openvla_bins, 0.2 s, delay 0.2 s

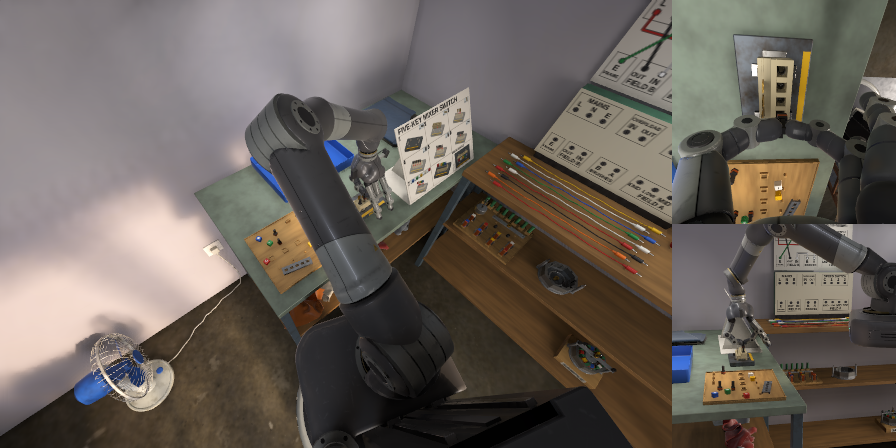R 108 -104 980, 5 63 78, 63 58 -51, 1, tips 0 -14 157, 30 95 176, 0 11 159, -30 100 175. Camera 830, 0 -57 -82

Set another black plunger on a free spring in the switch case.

128 128 128 128 128 128 0 128 128 128 128 128 128 128 128 128 128 128 128
